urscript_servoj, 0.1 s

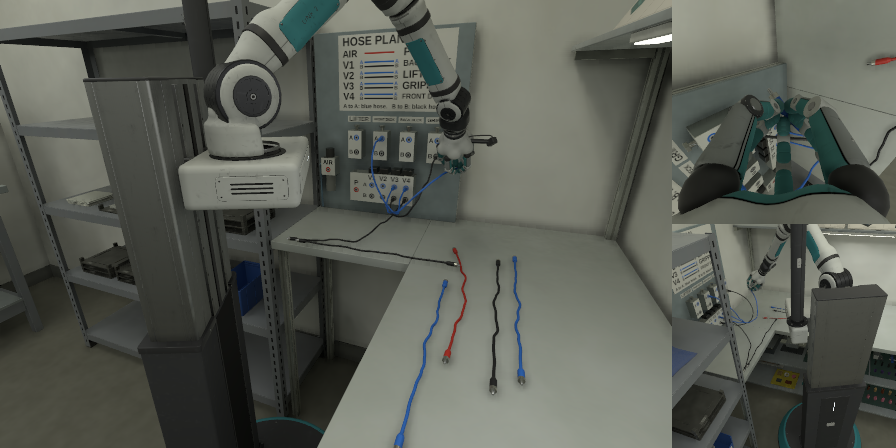R joints -29 40 100 -106 -21 -47, 610 409 262, 28 55 -78, -93 -5 -37, 11, tips 0 -13 147, 13 -4 147, 9 10 147, -8 10 147, -12 -4 146. Torso joints 895. Base. Camera 224 -713 530, 1 93 -37, 100 -2 -2
servoj([-0.5123, 0.7041, 1.7429, -1.8555, -0.3662, -0.8156])
rq_move(238)
set_thumb([0.000, -0.013, 0.147])
set_index([0.013, -0.004, 0.147])
set_middle([0.009, 0.010, 0.147])
set_ring([-0.008, 0.010, 0.147])
set_little([-0.012, -0.004, 0.146])
set_torso([0.895])
set_base([0.000, 0.000, 0.0000])

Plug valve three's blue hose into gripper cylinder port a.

servoj([-0.4948, 0.6944, 1.6891, -1.9865, -0.5235, -0.7768])
rq_move(255)
set_index([0.012, -0.003, 0.147])
set_middle([0.001, 0.008, 0.143])
set_ring([0.000, 0.009, 0.144])
set_base([0.000, 0.000, 0.0002])
